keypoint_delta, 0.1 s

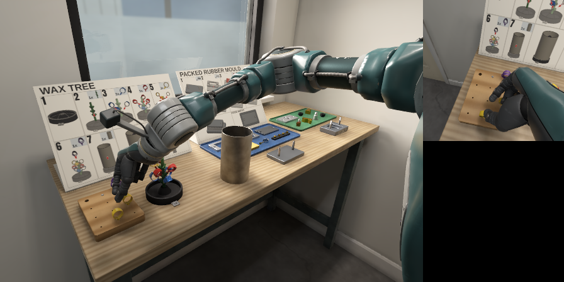R -201 329 451, -35 89 -28, -51 7 86, 6, tips 15 31 124, 15 62 125, 7 44 74, -10 41 66, -21 39 60. Camera 414, 1 41 91, 100 -2 0

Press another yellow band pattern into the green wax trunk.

R506518491491493494486493501t500500500i500500500m500500499r500500500l500500500
